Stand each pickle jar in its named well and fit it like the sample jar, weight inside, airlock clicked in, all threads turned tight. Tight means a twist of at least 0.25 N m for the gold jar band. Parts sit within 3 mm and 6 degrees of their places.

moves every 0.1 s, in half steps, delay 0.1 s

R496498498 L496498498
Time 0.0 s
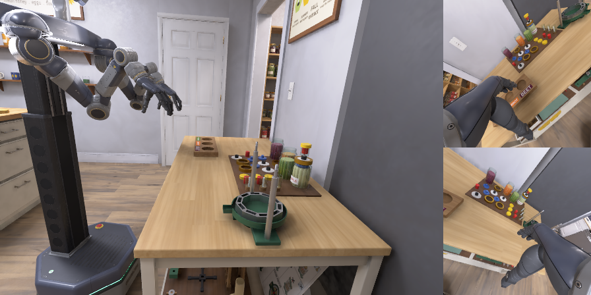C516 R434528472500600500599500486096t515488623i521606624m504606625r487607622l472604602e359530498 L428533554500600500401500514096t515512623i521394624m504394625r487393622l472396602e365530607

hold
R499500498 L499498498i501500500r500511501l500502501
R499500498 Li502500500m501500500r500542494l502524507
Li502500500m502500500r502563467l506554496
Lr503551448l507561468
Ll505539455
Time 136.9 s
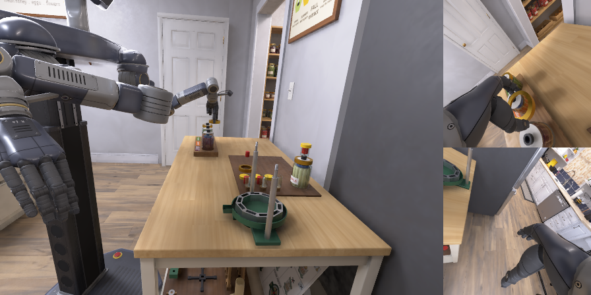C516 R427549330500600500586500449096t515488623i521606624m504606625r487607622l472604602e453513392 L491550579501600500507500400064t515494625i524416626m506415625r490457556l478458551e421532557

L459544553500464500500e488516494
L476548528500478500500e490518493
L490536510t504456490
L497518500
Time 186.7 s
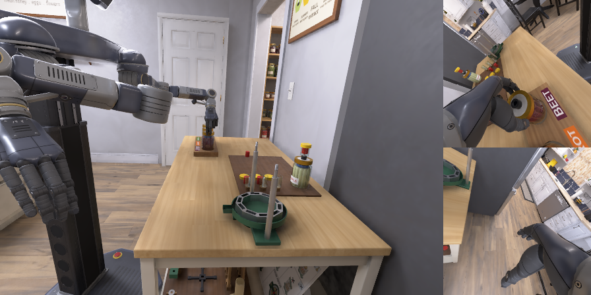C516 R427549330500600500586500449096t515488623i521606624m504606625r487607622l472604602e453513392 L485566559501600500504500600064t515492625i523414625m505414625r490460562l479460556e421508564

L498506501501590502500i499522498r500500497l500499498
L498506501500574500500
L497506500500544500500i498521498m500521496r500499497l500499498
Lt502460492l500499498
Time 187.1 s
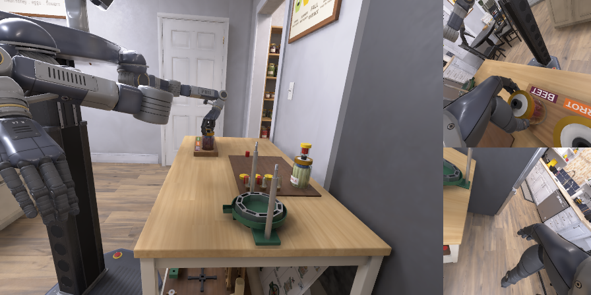C516 R428549330500600500586500449096t515488623i521606624m504606625r487607622l472604602e453514392 L486566559500600499561500579064t515493624i524414625m506414625r490460559l479459554e433505561

hold
Lt502461492i498520498m500519496r499499499l500499498
L497504500t502470496i498515499m500515498l500500499
L497502500t500490500i500505500m500505500r500499500l500500501
L497500500t500501500i500499500m500499500r501501501
Lt500502500i500498500m500498500
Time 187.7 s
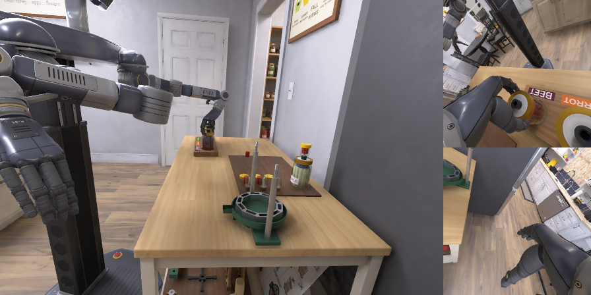C516 R427549330500600500586500449096t515488623i521606624m504606625r487607622l472604602e453514392 L485566559500600500563500578067t515495624i524413625m506413625r490459557l478458552e433505561

L497498500500496500500t500503500i500497500m500497500
L497498500500468500500t500503500i500496500m500496500e482502506
L499496498502438499500t500509499i500490500m500490500r499500503l500500502
L496496498502414499500t500506500i500494500m500493500r499500504l501503503e431514521
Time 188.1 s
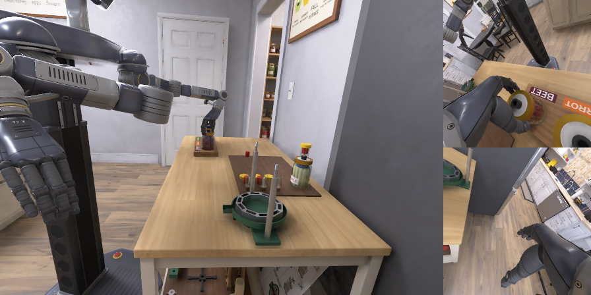C516 R428549330500600500586500449096t515488623i521606624m504606625r487607622l472604602e453513392 L486566560500600500542500591077t515499624i524407625m506407625r491460558l478458553e428506562

L495496496499400498500m500498500r500501504l501502504
L498496497499394498500t500499500r500502503l500500503e399516518
L499496496499394498500m500501500r500500502l500500503
L498496497499406498500t500499500r500500502
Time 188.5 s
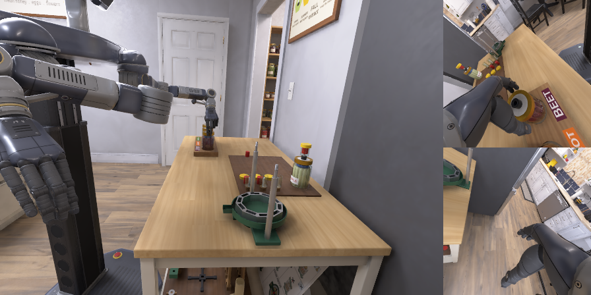C516 R427549330500600500586500449096t515488623i521606624m504606625r487607622l472604602e453514392 L486566559500600500465499594083t515502624i524404625m506405625r490461563l478460557e407510566

L498496497499424498500e423502497
L499496496499458498500r500500502l500500501
hold
L499500498502498499500r500499501
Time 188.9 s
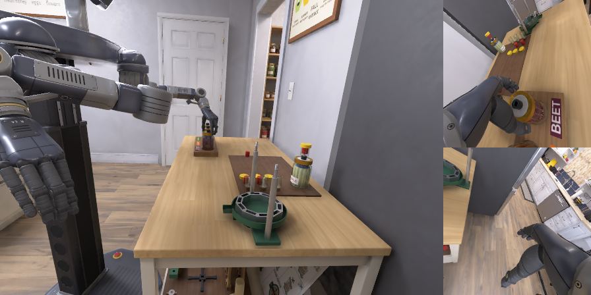C516 R427549330500600500586500449096t515488623i521606624m504606625r487607622l472604602e453513392 L486565559500600500435500576083t515502624i524404625m506405625r490461565l478461559e396510566

Lr500499501
L496498501500500500500
hold
Lt500495500i500504500m500505500
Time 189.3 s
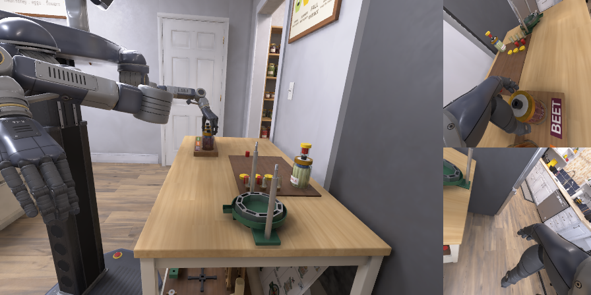C516 R427549330500600500586500449096t515488623i521606624m504606625r487607622l472604602e453513392 L486566559500600500434500575083t515502624i524404625m506405625r490460566l478460559e396510566

Lt500487500i500512500m500512500
L496500498t500487500i500512500m500512500
Lt500489500i500511500m500511500
L494500499t501486500i499504500m500506499r500500499l501500499
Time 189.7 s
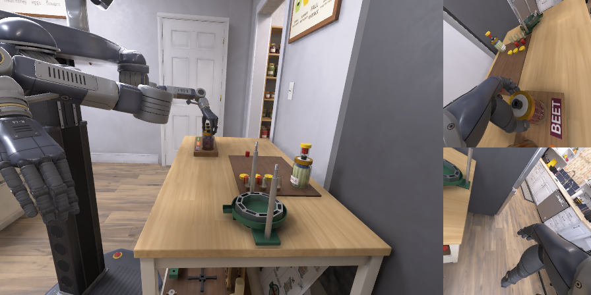C516 R428549330500600500586500449096t515488623i521606624m504606625r487607622l472604602e453513392 L486566559500600500434500575066t515494624i524414625m506413625r490460566l478460559e396510566

Lt502469497i498512500m500513498r500500497l501500498
L496500501500508500500t504457491i498518499m500519496l501500497
L497506500500546500500i498519498m500520496r500500497
L497510500500584500500t503458490i498523497m500523495r500500497l500500498e587498503
L499514498501602502500t503459490l500500498e608490498
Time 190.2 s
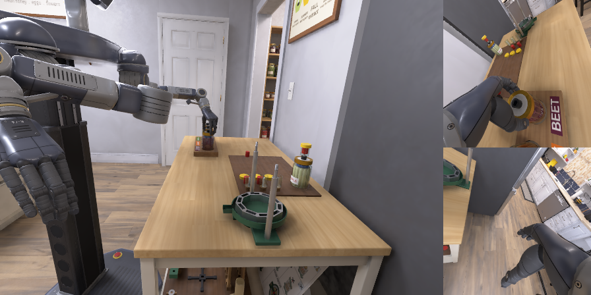C516 R427549330500600500586500449096t515488623i521606624m504606625r487607622l472604602e453513392 L485566559501600500454500589064t515491625i524413625m506412625r490460563l479460556e405510566

L499518498501608502500r500500497l500500498e613488488
L497522500501608502500e607488480
L497526500501602502500t503457490i499520498m500521496r500500497l500499498e597492476
L499524498501578502500e566496478
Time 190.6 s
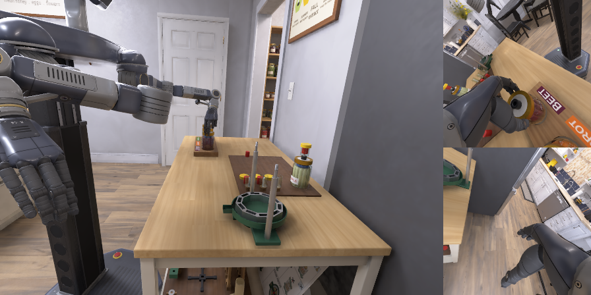C516 R427549330500600500586500449096t515488623i521606624m504606625r487607622l472604602e453514392 L485567559501600500531499595063t516493624i523415625m505414624r491460560l479460554e428506563

L499518498501554502500t500459491m501519497r499499498l500499498
L498516501501542502500t499460491i499519498m501518497l500499498
L498516501500538500500t498461492i499518499
L498516501500524500500t497462493m501517498r500499499
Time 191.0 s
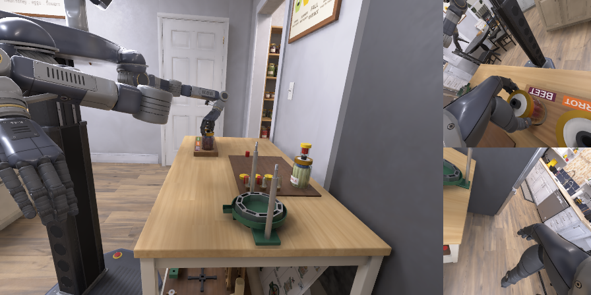C516 R427549330500600500586500449096t515488623i521606624m504606625r487607622l472604602e453514392 L485567559500600500566500576063t521492624i523414625m504415624r490459557l478459551e434505560

Lt496463493i499518499
Lt496464493i499518499r500499499
hold
L498514501t497472496i499514499m502513498
L498506501t499491500i500505500m501505500
L498498501t500501500i500499500m500499500
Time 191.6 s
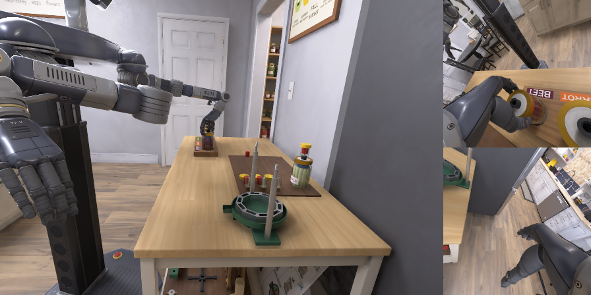C516 R427549330500600500586500449096t515488623i521606624m504606625r487607622l472604602e453514392 L485567559500600500570500571063t522492624i523414625m504414624r490458556l478458551e435505560

L497494500t500502500i500498500m500498500
L496490495t500503500i500497500m500497500
L496490495500502500500t500504500i500496500m500497500
L496492495t496510499i500492500m501491500r500500503l500501504
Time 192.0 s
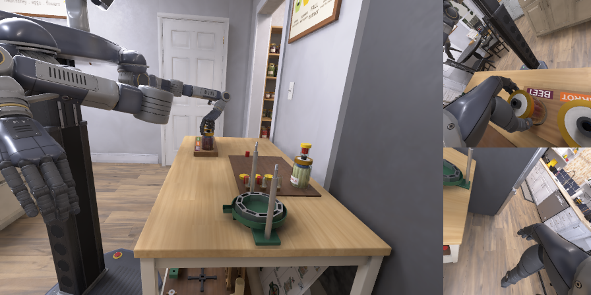C516 R428549330500600500586500449096t515488623i521606624m504606625r487607622l472604602e453513392 L485566559500600500571500571070t522495624i523411625m504411624r490458556l478458551e434504561

Lt494507500i500496500m502495501r500501504l500501503
Lt494503500r500501507l501502506
Ll500500503
Lt498498500r500501504l500500503
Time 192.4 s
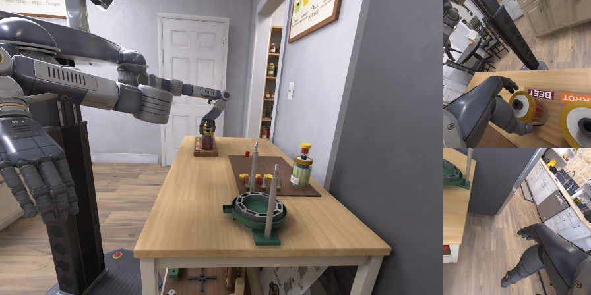C516 R427549330500600500586500449096t515488623i521606624m504606625r487607622l472604602e453513392 L485566558500600500571500570082t517502624i523406625m506405625r490459562l479460556e434504561

Lt499495500i501504500m501504500r500500503l500501503
L500500500t499487500i501512500m501512500
L498502501t499487500i500512500m500512500
Lt500497500i500501500m500503500
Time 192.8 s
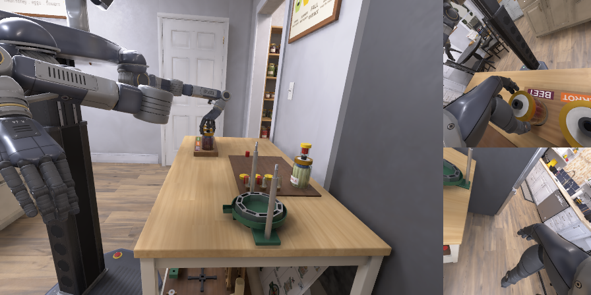C516 R427549330500600500586500449096t515488623i521606624m504606625r487607622l472604602e453513392 L485566559500600500571500570067t515495624i524413625m507413625r490460566l478461559e435504560

Lt501485500i499505500m500504499r500500499l501499499
Lt502468497i499513500m500512498r500500497l501500497
L497498500t503457491i498521498m500519496l501500497
L497492500t504459491r500500497l501500497
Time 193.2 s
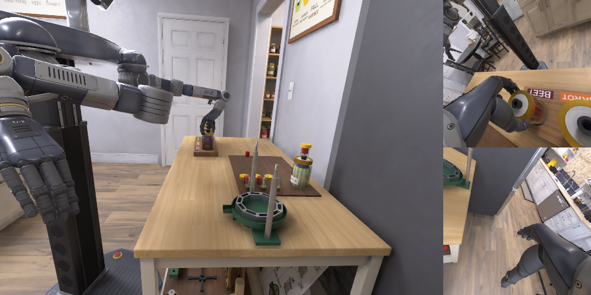C516 R428549330500600500586500449096t515488623i521606624m504606625r487607622l472604602e453513392 L485566559500600500571500570064t514492625i524413625m506413625r490460563l479461557e434504560

L497488500t504457490i498523497m499522495r500500497l501499497
L499484498t504458490e509486498
L502484499r500500497l500500498
Ll500500498
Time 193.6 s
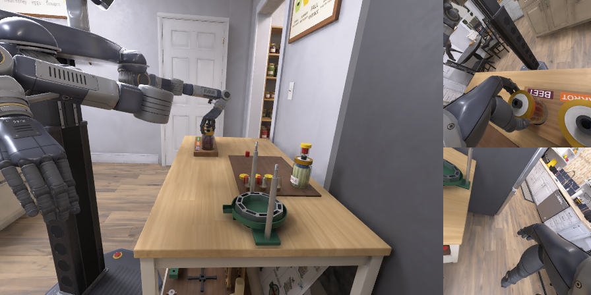C516 R428549330500600500586500449096t515488623i521606624m504606625r487607622l472604602e453513392 L486565559500600500571500570064t515492625i523413625m505413625r490460560l479460554e435503560

L499492498r500499497l500500498
L499498498t503460491m500520496l500499498
L497504500t503461491i499522498
L496506498t503462492i499521498m501519496r499499498l500499499
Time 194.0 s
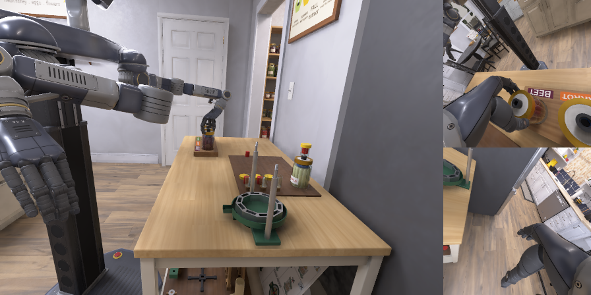C516 R428549330500600500586500449096t515488623i521606624m504606625r487607622l472604602e453513392 L486565559500600500571500570064t515492625i523413625m505413625r490459557l479460552e435503560

L496504498t502463492l500499499
Lr500499499
L497500500i498520498m500518496r500499499
hold
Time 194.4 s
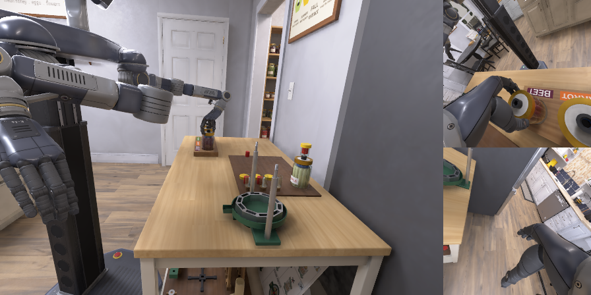C516 R427549330500600500586500449096t515488623i521606624m504606625r487607622l472604602e453513392 L486566559500600500571500570064t515492625i524413625m506413625r490458556l478459551e435504560

hold
Lt501481499i499510500m500509499
L499496498t501500500i501500500m500501500
L499494498t500502500i500499500m500499500
L497492500t500502500i500497500m500497500
L497486500t500503500i500497500m500497500
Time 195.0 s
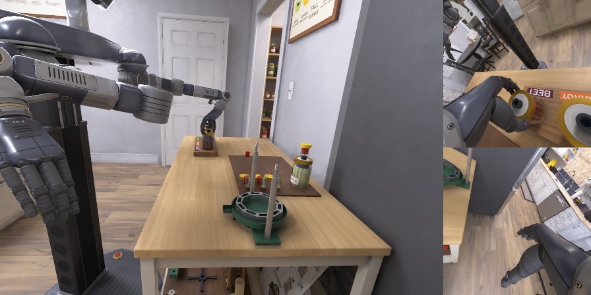C516 R428549330500600500586500449096t515488623i521606624m504606625r487607622l472604602e453513392 L486565559500600500571500570069t515495625i524411625m506411625r490457556l478459551e435503560

L496484498t500509499i500493500m500493500r500501502l500501501
L498482497t500509499i500491500m500490500r500501504l500502505e500486500
L499480498t500506500i499495500m500495500r500503505e504478499
L499480498t500501500i499500500m500500499r500501506e502480499
